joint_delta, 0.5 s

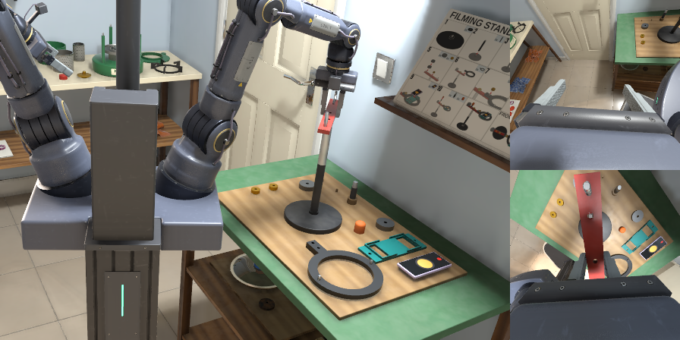R joints 52 -4 -9 94 -11 73 -38, 197 -556 1145, 0 0 -100, -37 -93 0, 32. L joints 7 -14 -8 121 32 54 77, 371 204 1193, 46 -61 -64, -87 -45 -20, 110. Torso joints 585. Base. Camera -1337 -54 1717, 88 -17 -44, -14 -98 10

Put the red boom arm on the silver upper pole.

R501504498505500491500468 B500500500
